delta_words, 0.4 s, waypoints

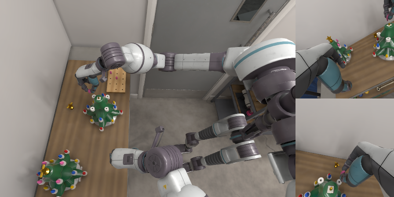R -215 731 415, -6 98 -19, -97 -1 26, 1, tips 21 42 153, 25 71 155, 9 55 81. L -19 720 94, -1 100 7, 100 0 3, 30, tips 22 -23 153, 22 -93 155, 9 -54 93. Base. Camera 995, 9 88 46, 99 -10 0

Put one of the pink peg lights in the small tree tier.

R right 12 down 17 near 64 ccw 2 close 1t501507499i501492498m500500499 L right 0 tipaway 0 open 1t500501500i500500500m500500500
